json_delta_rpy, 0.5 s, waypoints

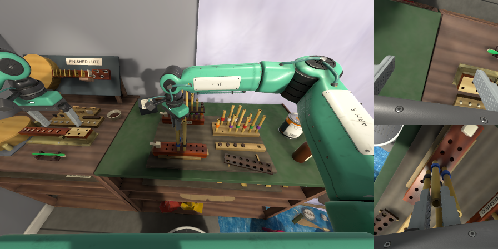R 523 45 1139, 1 0 -100, 74 67 1, 14. L 478 467 1201, 0 0 -100, 0 100 0, 110. Base. Camera 132 2 1525, 72 0 -70, -1 -100 0

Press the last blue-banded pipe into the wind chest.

{"right": {"position": {"x": 2.0, "y": 0.0, "z": -2.0}, "rotation": {"roll": -0.6, "pitch": 0.1, "yaw": 0.3}, "grip": 0.00}, "left": {"position": {"x": 2.9, "y": 0.3, "z": -1.0}, "rotation": {"roll": 0.1, "pitch": 0.2, "yaw": 0.0}}, "base": {"forward": 0.1, "left": 0.1, "turn_left": 0.1}}
